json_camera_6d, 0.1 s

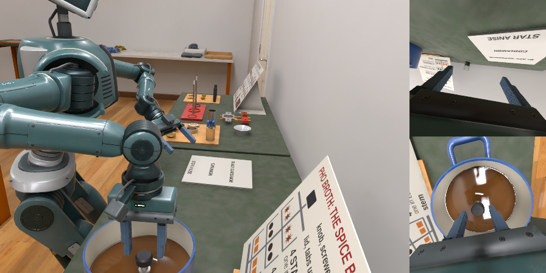R -110 205 574, -5 94 34, -100 -7 3, 50. L -80 29 1084, 67 68 -30, 61 -26 75, 108. Base. Camera 531, 4 -93 -36
{"right": {"position": [-0.110, 0.205, 0.574], "rotation": [-0.055, 0.338, -0.939, -0.997, -0.065, 0.035], "gripper": 0.050}, "left": {"position": [-0.080, 0.029, 1.084], "rotation": [-0.431, 0.683, 0.590, 0.607, -0.264, 0.750], "gripper": 0.108}, "base": [0.000, 0.000, 0.000]}

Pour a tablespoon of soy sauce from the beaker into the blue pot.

{"right": {"position": [-0.094, 0.159, 0.571], "rotation": [0.074, 0.366, -0.928, -0.996, -0.028, -0.090], "gripper": 0.072}, "left": {"position": [-0.080, 0.028, 1.084], "rotation": [-0.431, 0.683, 0.590, 0.607, -0.264, 0.749], "gripper": 0.108}, "base": [0.000, 0.000, 0.000]}
